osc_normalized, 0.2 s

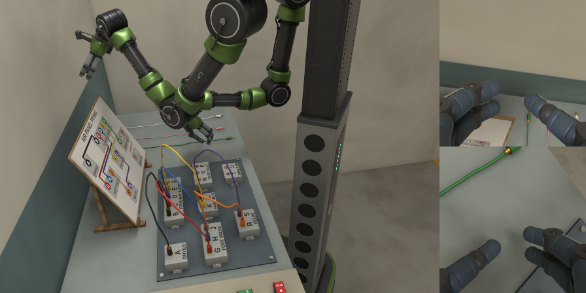R 371 -32 74, -30 -35 -89, -95 2 31, 23, tips 0 -21 146, 12 19 146, -12 19 147. L 692 210 424, 51 33 -79, 61 -79 6, 22, tips 0 20 145, 12 -19 147, -12 -19 147. Base. Camera -290 1004 822, 42 -73 -54, -88 -46 -6

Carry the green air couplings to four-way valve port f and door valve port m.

[-0.032, -0.124, -0.008, -0.095, 0.040, -0.040, 0.64, 0.000, 0.000, 0.000, 0.000, 0.000, 0.000, 0.000, 0.000, 0.000, 0.153, -0.186, -0.173, 0.140, -0.011, -0.061, 0.64, 0.000, 0.000, 0.000, 0.000, 0.000, 0.000, 0.000, 0.000, 0.000, 0.000, 0.000, 0.000]
